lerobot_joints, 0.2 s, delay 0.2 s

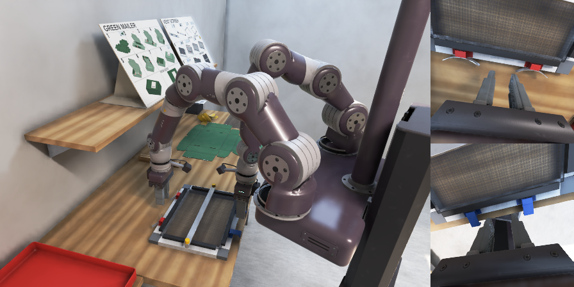R joints -51 45 13 123 -2 -1 -147, 250 44 62, 0 1 -100, 35 -94 -1, 34. L joints -2 44 34 73 0 30 27, 498 174 60, 0 0 -100, -41 91 0, 28. Torso joints 826. Base. Camera -144 710 681, 55 -71 -44, -77 -63 4
{"right_j1.pos": -51.0, "right_j2.pos": 44.7, "right_j3.pos": 13.2, "right_j4.pos": 122.8, "right_j5.pos": -2.4, "right_j6.pos": -1.4, "right_j7.pos": -147.3, "right_grip.pos": 36, "left_j1.pos": -2.1, "left_j2.pos": 44.0, "left_j3.pos": 33.8, "left_j4.pos": 72.6, "left_j5.pos": -0.2, "left_j6.pos": 29.7, "left_j7.pos": 26.8, "left_grip.pos": 30, "t1.pos": 826.1, "forward.pos": 0.0, "left.pos": 0.0, "turn_left.pos": 0.0}

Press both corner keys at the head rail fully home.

{"right_j1.pos": -43.0, "right_j2.pos": 45.3, "right_j3.pos": 10.1, "right_j4.pos": 118.9, "right_j5.pos": -0.2, "right_j6.pos": 5.1, "right_j7.pos": -127.5, "right_grip.pos": 0, "left_j1.pos": 8.6, "left_j2.pos": 34.4, "left_j3.pos": 39.8, "left_j4.pos": 83.9, "left_j5.pos": -0.4, "left_j6.pos": 22.1, "left_j7.pos": 16.3, "left_grip.pos": 0, "t1.pos": 826.0, "forward.pos": 0.2, "left.pos": -0.2, "turn_left.pos": 0.0}
